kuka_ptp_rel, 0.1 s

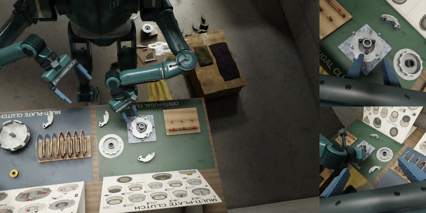R joints 59 46 -35 132 -105 83 21, 418 -95 1108, 47 58 -67, 78 -62 1, 110. L joints 82 23 -98 109 -132 101 120, 478 102 909, 50 32 -80, 55 -84 1, 40. Torso joints 389. Base. Camera 870 35 2036, -35 17 -92, 13 98 13

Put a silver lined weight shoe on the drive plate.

R: PTP_REL {A1 -0.06, A2 0.03, A3 0.00, A4 0.01, A5 -0.03, A6 -0.04, A7 -0.03}
L: PTP_REL {A1 0.19, A2 -0.36, A3 -0.26, A4 1.10, A5 -0.12, A6 -1.36, A7 -1.63}
